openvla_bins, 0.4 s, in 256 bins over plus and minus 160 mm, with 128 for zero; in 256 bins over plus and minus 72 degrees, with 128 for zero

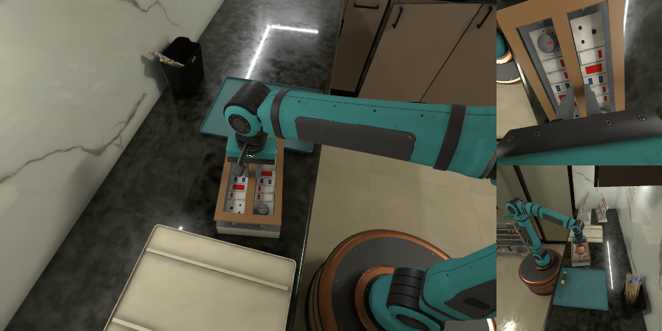R 11 18 709, 3 57 82, -99 -7 8, 19. Base. Camera 692, -3 -57 -82

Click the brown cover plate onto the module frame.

128 133 134 128 128 128 1 128 128 128
